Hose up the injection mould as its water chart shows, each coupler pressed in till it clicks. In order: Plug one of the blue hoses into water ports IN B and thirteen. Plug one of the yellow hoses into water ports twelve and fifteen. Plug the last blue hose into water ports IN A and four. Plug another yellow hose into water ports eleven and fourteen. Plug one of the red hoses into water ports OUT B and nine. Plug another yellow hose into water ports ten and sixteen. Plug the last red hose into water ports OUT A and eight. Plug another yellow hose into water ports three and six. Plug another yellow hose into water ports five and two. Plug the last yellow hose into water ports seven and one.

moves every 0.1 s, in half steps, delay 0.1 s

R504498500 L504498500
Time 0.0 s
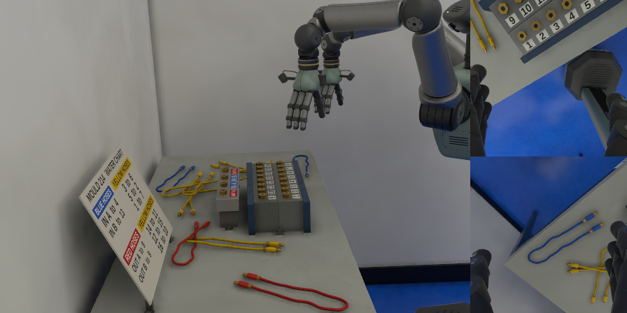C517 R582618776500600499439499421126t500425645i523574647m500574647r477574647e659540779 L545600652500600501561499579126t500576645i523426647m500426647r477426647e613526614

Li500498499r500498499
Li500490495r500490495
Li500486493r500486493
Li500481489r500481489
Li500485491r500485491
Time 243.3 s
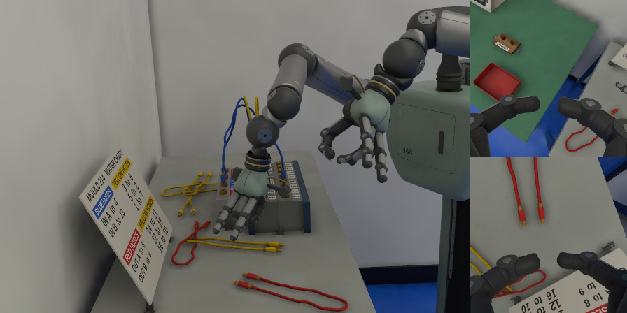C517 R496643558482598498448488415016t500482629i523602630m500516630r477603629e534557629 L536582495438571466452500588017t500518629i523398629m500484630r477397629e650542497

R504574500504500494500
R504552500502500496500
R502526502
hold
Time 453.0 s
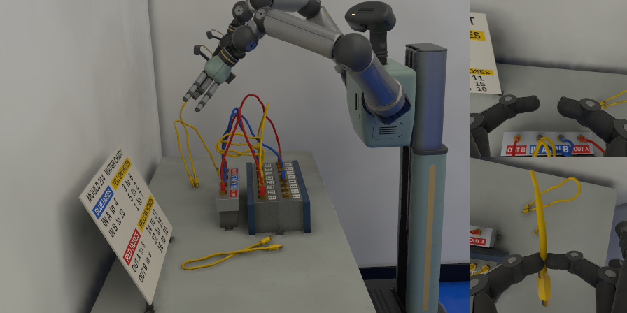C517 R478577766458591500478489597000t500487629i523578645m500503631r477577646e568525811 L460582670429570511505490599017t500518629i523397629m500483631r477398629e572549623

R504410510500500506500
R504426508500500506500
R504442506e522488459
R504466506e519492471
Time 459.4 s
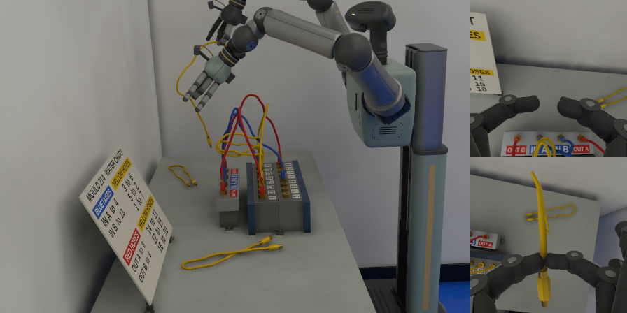C517 R479554768453588501478487597000t500487629i523578645m500503631r477577646e576519799 L460582670429570511505490599017t500518629i523397629m500483631r477398629e572549623

hold
hold
hold
hold
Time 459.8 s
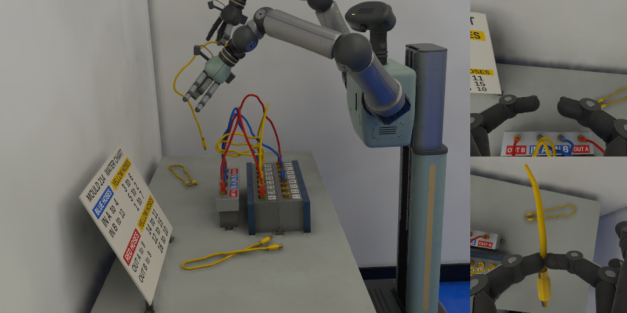C517 R479554768453588501478487597000t500487629i523578645m500503631r477577646e576519799 L460582670429570511505490599017t500518629i523397629m500483631r477398629e572549623

hold
hold
hold
hold
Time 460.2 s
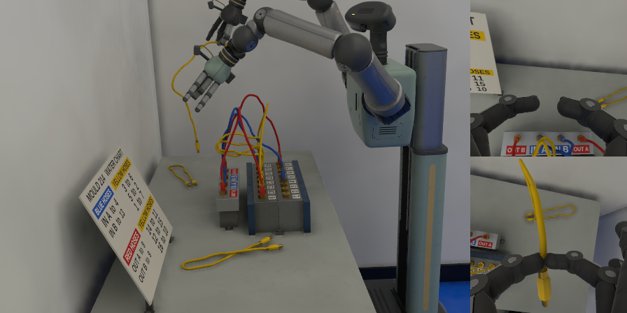C517 R479554768453588501478487597000t500487629i523578645m500503631r477577646e576519799 L460582670429570511505490599017t500518629i523397629m500483631r477398629e572549623

hold
hold
hold
hold
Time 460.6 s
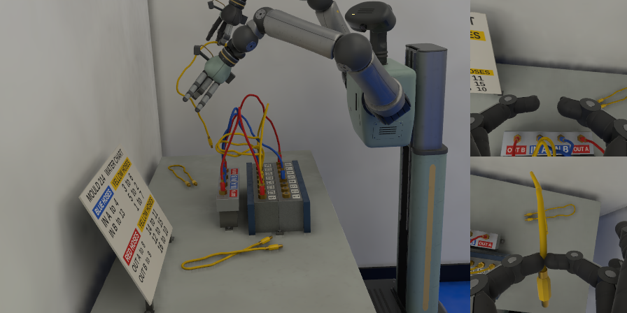C517 R479554768453588501478487597000t500487629i523578645m500503631r477577646e576519799 L460582670429570511505490599017t500518629i523397629m500483631r477398629e572549623

hold
hold
hold
R513486483494508500500 L503498528496498500500
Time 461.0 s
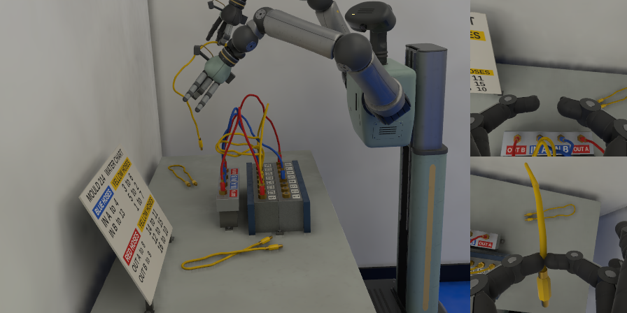C517 R479554768453588501478487597000t500487629i523578645m500503631r477577646e576519799 L460582670429570511505490599017t500518629i523397629m500483631r477398629e572549623

R523472463490514500500 L504498552494498500500
R528464451486518503500e512498447 L504498558492498500500
R528464449486520501500e516500443 L506496546494498500500
R526468459490516500500e510502450 L505496528
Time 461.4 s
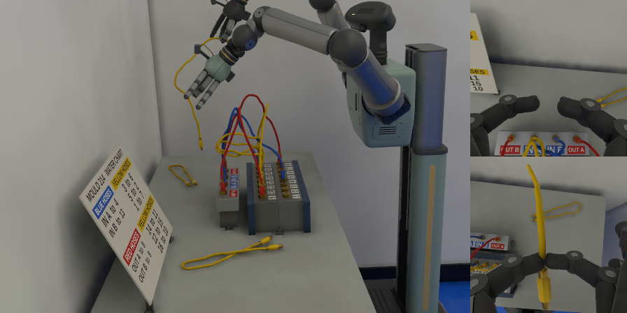C517 R482549761453588499487494599000t500487629i523578645m500503631r477577646e578519793 L460582678429570507504493600017t500518629i523397629m500483631r477398629e569546628

R519478469492512500500e507502464 L502496510498500500500
R509488486
R504496498
L502498504
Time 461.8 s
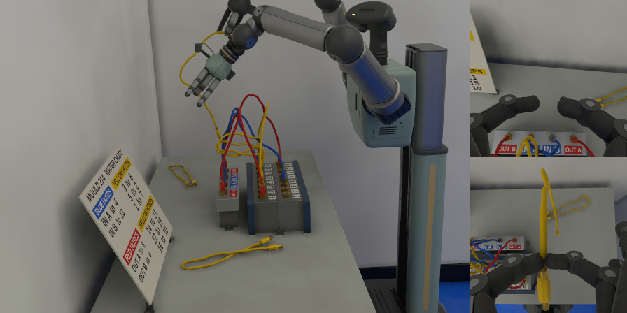C517 R486545753453588498496500600000t500487629i523578645m500503631r477577646e581519785 L460582681429571506503495600017t500518629i523397629m500483631r477398629e567544631

hold
hold
R504498502
L504496500
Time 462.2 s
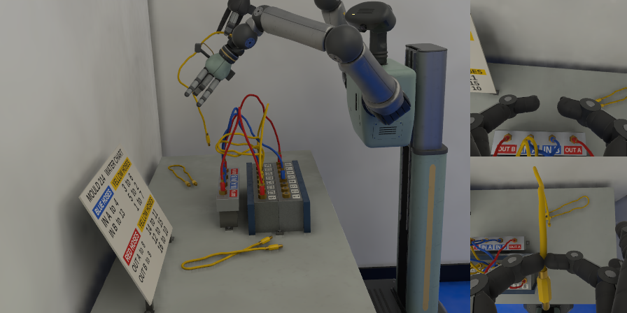C517 R486545754453588498496500600000t500487629i523578645m500503631r477577646e581519785 L460582681429571506503495600017t500518629i523397629m500483631r477398629e567544631

hold
hold
hold
L502498502
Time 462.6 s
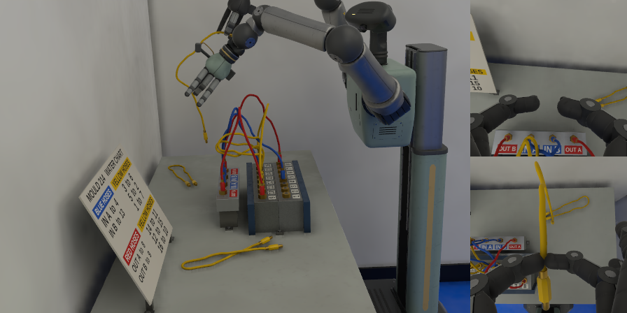C517 R486545754453588498495500600000t500487629i523578645m500503631r477577646e581519785 L460582681429571506503495600017t500518629i523397629m500483631r477398629e568544631

hold
hold
hold
hold
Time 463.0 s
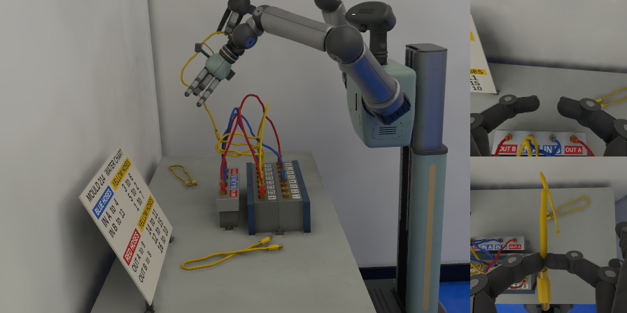C517 R486545754453588498496500600000t500487629i523578645m500503631r477577646e581519785 L460582681429571506503495600017t500518629i523397629m500483631r477398629e568544631

B498500495
B493500482
B487499465
B481499450
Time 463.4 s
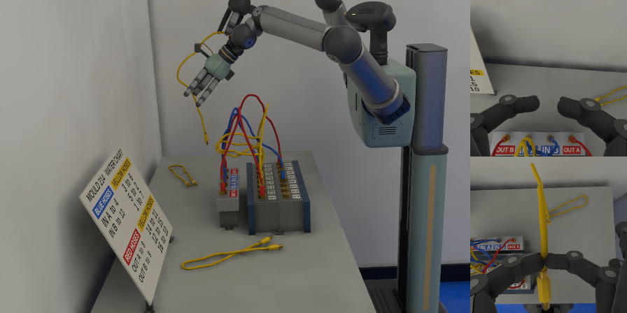C517 R487545756453588499498500600000t500487629i523578645m500503631r477577646e583519786 L459582684430571508506495600017t500518629i523397629m500483631r477398629e566544632

B478499442
B478499441
B480499447
B485500461
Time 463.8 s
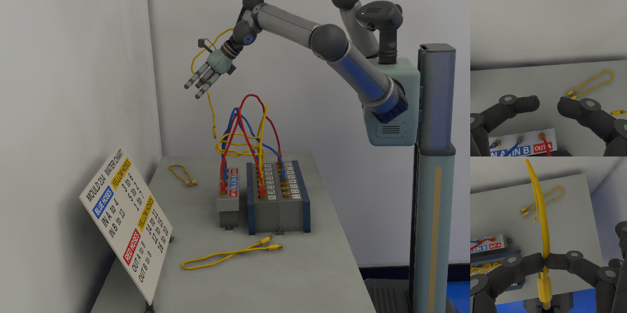C517 R501544781453588507514500599000t500487629i523578645m500503631r477577646e600519794 L462581714432570519522495597017t500518629i523397629m500483631r477398629e558544644

B492500479
hold
hold
hold
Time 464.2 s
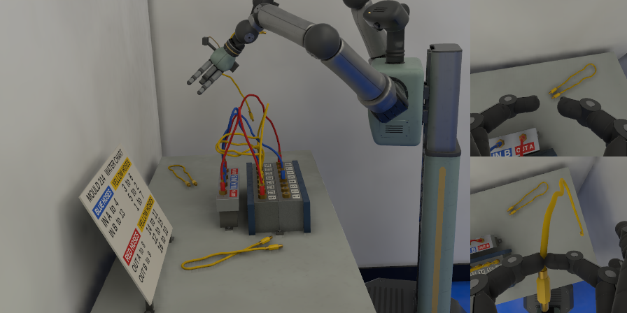C517 R509545790454588510522500598000t500487629i523578645m500503631r477577646e608519796 L464582727433571524529495596017t500518629i523397629m500483631r477398629e555544650

hold
hold
hold
hold
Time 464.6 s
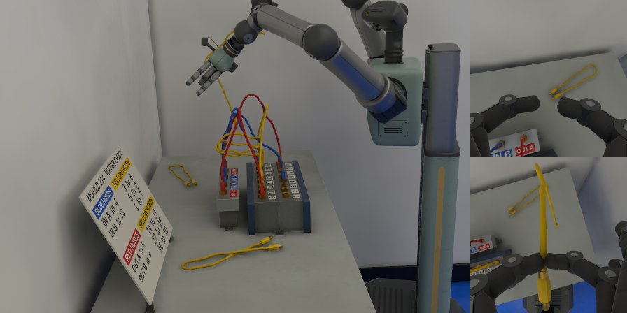C517 R508545790454588510522500598000t500487629i523578645m500503631r477577646e608519796 L464582726433571524529495596017t500518629i523397629m500483631r477398629e555544650

hold
L502498502
hold
hold
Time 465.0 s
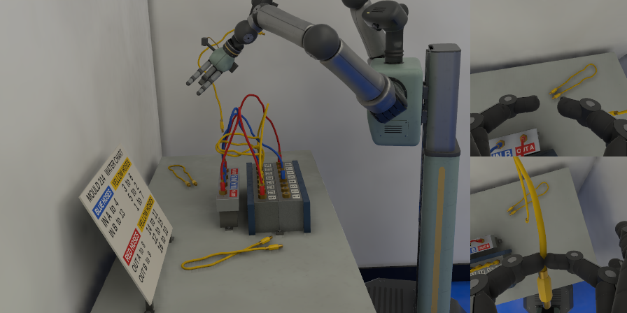C517 R508545790454588510521500598000t500487629i523578645m500503631r477577646e608519796 L464582726433571524529495596017t500518629i523397629m500483631r477398629e555544650

R509518482 L527498483498498502500
R512544457 L549498464494498502500
R516560443 L560498454492496502500
R514570441 L562498453492496502500
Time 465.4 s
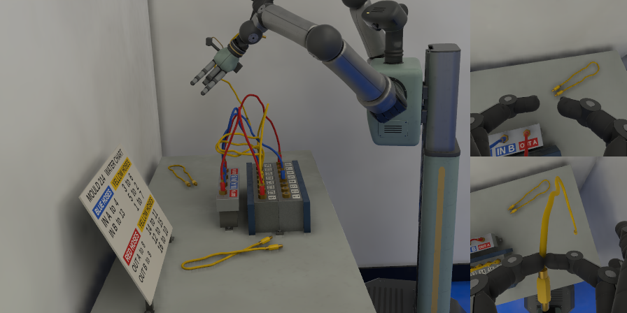C517 R509550785455588510522500598000t500487629i523578645m500503631r477577646e609518799 L469582723432570522528497596017t500518629i523397629m500483631r477398629e558545646

R508580456498500498500 L555500462494496500500
R501586472498500496500 L541500470494498500500
R496588488498500496500 L521500485
R494590496498498496500t500518488m500474479
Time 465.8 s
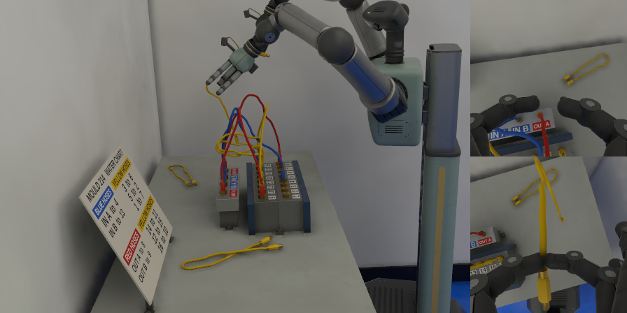C517 R510567775456589510522499598000t500487629i523578645m500503631r477577646e605520806 L480582714431570517526502597017t500518629i523397629m500483631r477398629e563546638

R492588502498500494500t500518487m500473477
R490586506498500492500t500519487m500472476
R486588509498500492500
R480588511496500492500
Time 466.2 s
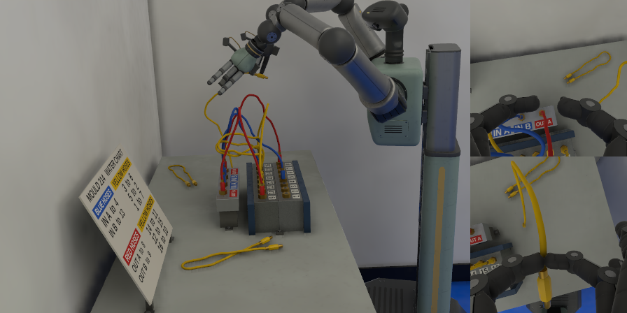C517 R508587775460591510522499598000t500487629i523578645m500503631r477577646e597525813 L481582713431571517526503597017t500518629i523397629m500483631r477398629e564546638

R477594515496500490500t500519486 L504498502
R473594519498498488500
R473592521498498488500
R473592521498498488500t500518487m500474478
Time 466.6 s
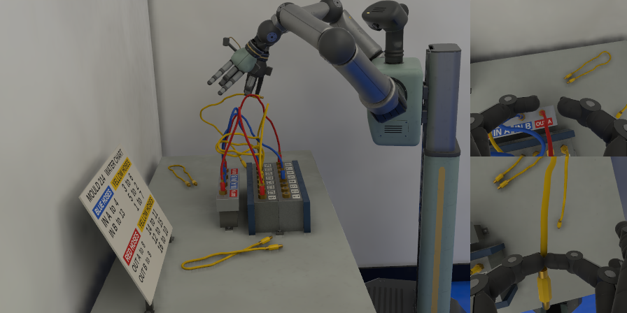C517 R502607778468594507522500598000t500487629i523578645m500503631r477577646e587533816 L481582713431571517526503597017t500518629i523397629m500483631r477398629e564546638

R477592523497498486500t500515490m500477483r500499500
R481590527497496484500t500512492i500498500m500482487r500498501
R485592531497492484500t500510494i500499500m500485490r500499500
R491590530497490484500i500499500
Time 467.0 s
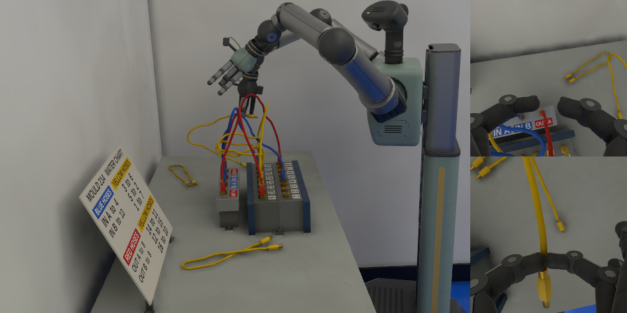C517 R496628782478598505520499598000t500487630i523577646m500503631r477576646e576544817 L481582713431571517526503597017t500518629i523397629m500483631r477398629e564546638

R495588534497488484500r500501499
R499584536497486482500i500501500
R502580546497482484500
R506574554497480486500r500501500e475562525
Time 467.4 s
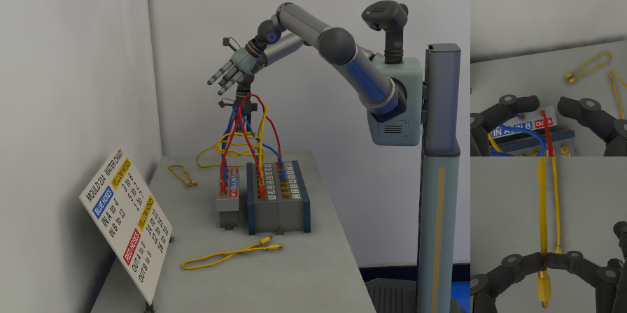C517 R494647789491600502510499599000t500486630i523577646m500503631r477576645e569555817 L481582713431571517526503597017t500518629i523397629m500483631r477398629e564546638

R509560564498476490500e482558539
R511550574498472494500t500512492m500482487e490548542 L504500506
R513536580500470496500t500511493m500483488e502530544 L511510522498500492500
R517526581500470498500t500513492m500481486 L516520543493500484500e486468551
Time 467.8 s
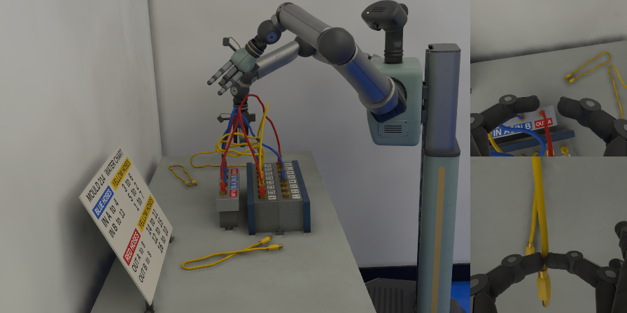C517 R495662803499600500492500600000t500486630i523578646m500503631r477578645e565566825 L481582713431571517526503597017t500518629i523397629m500483631r477398629e564546638

R515520581500468500500i500499500r500499500 L521530567491500478500e489450578
R515520577500470500500 L525540581489500472500e482454595
R512514562500476500500t500515490m500478483 L529546587489500470500e478460607
R510508544500484500500t500514491m500479484 L527548587489500468500e478468613
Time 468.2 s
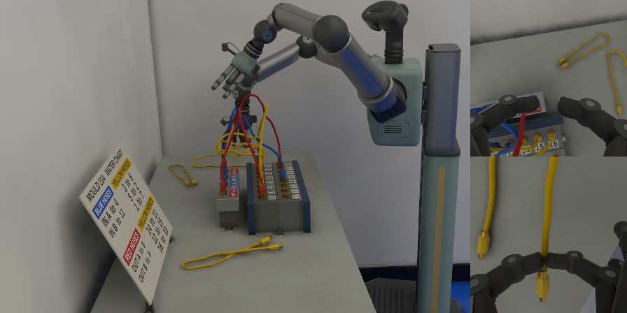C517 R498667820500600500469500595000t500486630i523577646m500503631r477576645e568568834 L485589726443582512527504596017t500518629i523397629m500483631r477398629e561538653

R507504524500492500500t500511493i500499500m500484489r500499501 L527552585489502468500e471482615
Rt500510494m500485490 L527556583491502468500e468498611
Ri500501500r500501500 L527566579491502468500e474504613
L525572573491502470500e476516609
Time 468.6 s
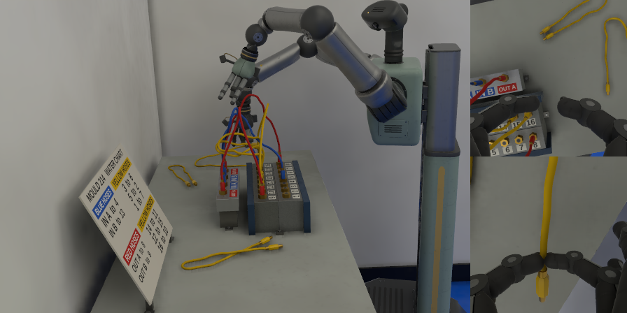C517 R499669826500600499462501592000t500486630i523575646m500503631r477576646e569568837 L490601745465593505528505596017t500518629i523397629m500483631r477398629e555533677

L523580565491500474500
L520592557491500474500
L516600543493502476500
L515608533495502480500
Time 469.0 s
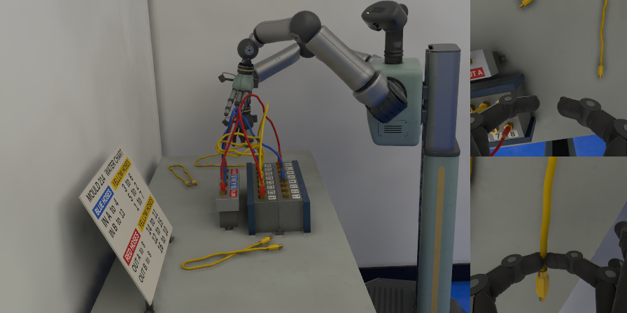C517 R499669826500600500462500593000t500486630i523577646m500503632r477577646e569568837 L495620760485599498530506595017t500518629i523397629m500483631r477398629e549539698

L513612526495500482500
L513612520495500484500
L511604516495500486500
L509592514496500488500
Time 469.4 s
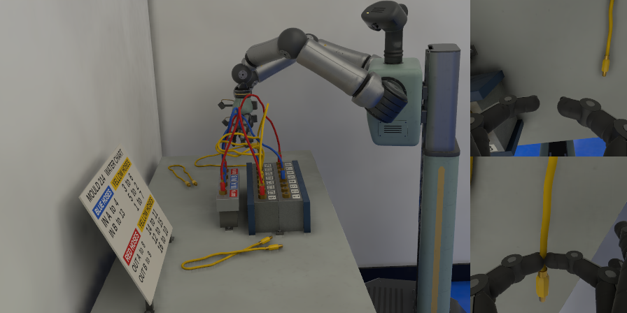C517 R499669826500600500462500593000t500486630i523577646m500503632r477577646e569568837 L498644766500600494531505595017t500518629i523397629m500483631r477398629e540553709

L508570510498502490500
L506548506500500494500
L504524502500500496500
hold
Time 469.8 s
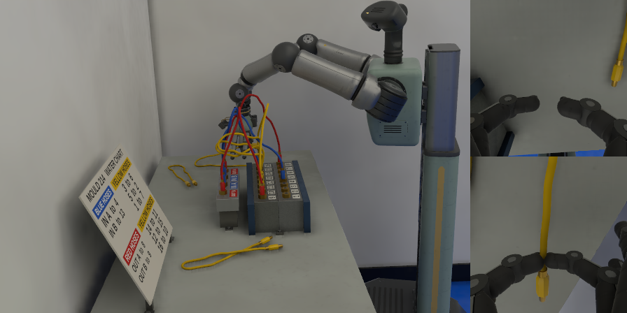C517 R499669826500600500462501593000t500486630i523577646m500503632r477577646e569568837 L499661769508599492532505595017t500518629i523397629m500483631r477398629e536563715

L504498498
hold
L502498498
hold
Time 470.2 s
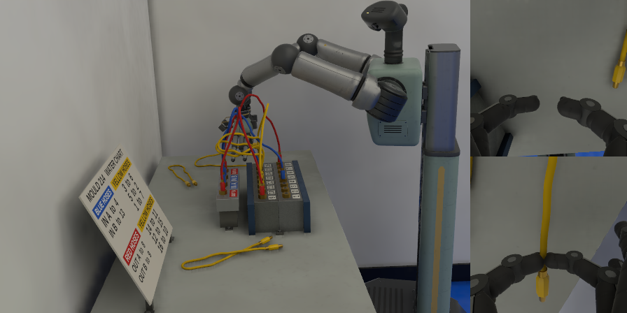C517 R499669826500600500462500593000t500486630i523577646m500503632r477577646e569568837 L500662769509599492532505595017t500518629i523397629m500483631r477398629e536564715

R502498498 L500498498
R502498496
hold
hold
